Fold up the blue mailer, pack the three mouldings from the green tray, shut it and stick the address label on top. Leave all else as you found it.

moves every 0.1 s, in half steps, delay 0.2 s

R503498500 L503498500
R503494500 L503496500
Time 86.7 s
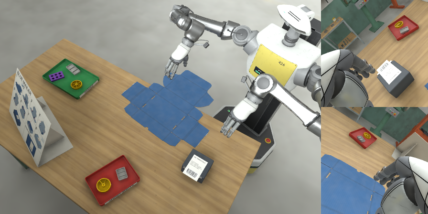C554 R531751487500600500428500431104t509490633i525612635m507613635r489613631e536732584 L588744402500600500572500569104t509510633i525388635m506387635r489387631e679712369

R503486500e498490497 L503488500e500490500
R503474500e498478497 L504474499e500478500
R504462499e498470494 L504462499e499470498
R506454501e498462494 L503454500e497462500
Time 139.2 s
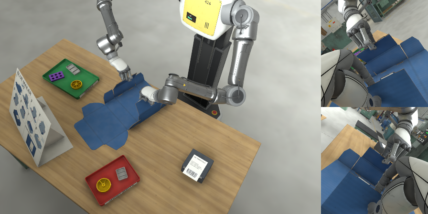C554 R462782494517597481564474428004t517536621i519565622m507547572r489545564e426710603 L489782462480597516576526440005t517465622i519434623m507453572r489455564e600757454

R519506483489500488500t499494501i500503501m500500506r500499505 L486506518510500513500i500498500m500500506r500501505
R518508484488500491500t499492500i500505500m500499504r500499504 L488506517510500513500t499508500i500495500m500500502r500501504
R516506485488500491500t498491500i499506500m500500502e508528494 L488506517508500511500t499508500i500495500m500500502
Rt499491500i499506500m500500501e505518494 L494504509505500506500i499495500
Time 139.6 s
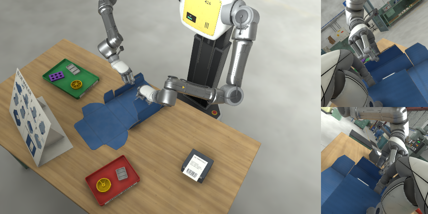C554 R466783490525593473562463431015t516528622i518570624m507547579r489544570e428717602 L485783466471593523573537442017t516474622i518429623m507453579r489456570e599760457

R501496502498500497500t499495500i499502500r500500501 L503496500502500503500
R481468525496500498500t500497500i500502500m500500501 L524468479504500505500m500500501
R461438547495500496500t500499500i500501500 L546440458505500506500i500499500
R457422555t500501500 L552422450t500498500
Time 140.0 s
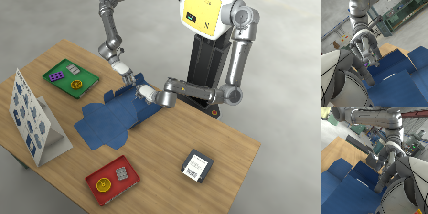C554 R465781491528591469560458432025t515520622i517575624m507547580r489544571e428718605 L485781466468591526571542443026t515480622i517424623m507453580r489456571e601761458

R466426554498500501500t501503500e496452554 L543424457499502498500t500501500i500496500
R502462556499502518500t501504500e495434549 L503454500486510485500t499503501i499493501
R540498560498504534500t501504500 L464488545474518472500t500499500i499497500
R551512557497504535500 L455510557474518472500t500501501i499496501
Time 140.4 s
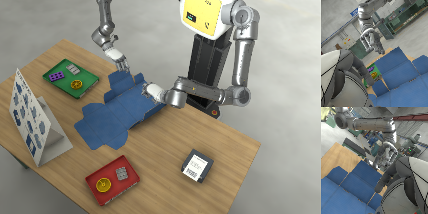C554 R459768503523592467562460432024t515521622i517577624m507547580r489544571e427707618 L492767459471593524570538440028t514481622i517420624m507453580r489456571e604753450

R546508548496502528500t500502500e508488534 L467520545479512479500t499504504i500495504
R547508539497500525500e517540542 L476526538482510483500t498509507i500492507
R548516536495502529500e530586550 L481536532483508488500t497513509i500491509
R549530541493506538500e547622555 L488560524486506491500t498510507i500491507
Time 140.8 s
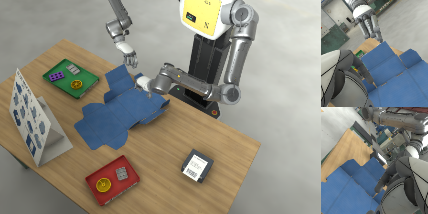C554 R468770513501594465568474432021t515524622i517577624m507547580r489544571e429703628 L485772469490599510568514428036t513485627i516413628m507453580r489456571e589747448

R544544542492512546500e559634548 L495582519489504496500t499505504i500493504
R535558533492516552500e563630530 L501592514490502500500t499502501
R530568523492518552500e575634516 L503594510490500500500t500499500
R528576517492518552500 L503596508490498500500t500501500
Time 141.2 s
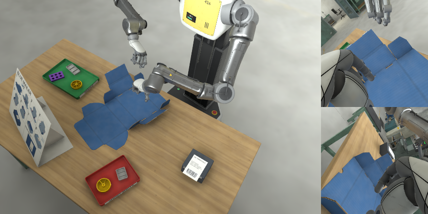C554 R476780522469587462568493427021t515524622i517577624m507547580r489544571e441729638 L483788473495600501566504425050t511494634i516403635m507453580r489456571e586752453

R521570514494516545500 L503582508491500502500
R513540508498508527500 L505544506
R507514502 L504512502
R500504500500500503500
